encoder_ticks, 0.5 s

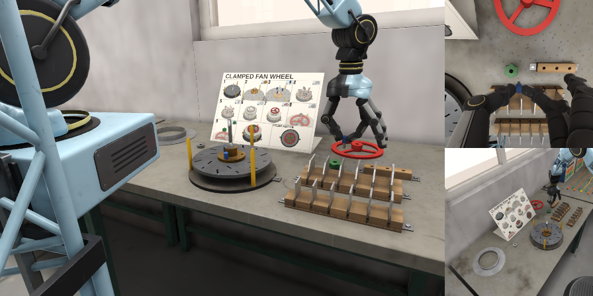R joints 22 48 -24 93 26 43 46, 632 -453 120, 1 -1 -100, -23 -97 1, 8, tips 0 -17 175, 30 97 175, 0 14 177, -30 98 175. Torso joints 609. Base. Camera -235 -378 400, 88 31 -35, 31 -95 -6
2299,2600,1779,3103,2340,2543,2574,8,0,-17,175,30,97,175,0,14,177,-30,98,175,609,0,0,2048

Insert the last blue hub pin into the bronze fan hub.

2115,2520,1698,3262,2404,2504,2889,0,0,-7,171,30,94,176,0,-1,171,-30,98,175,609,0,0,2048
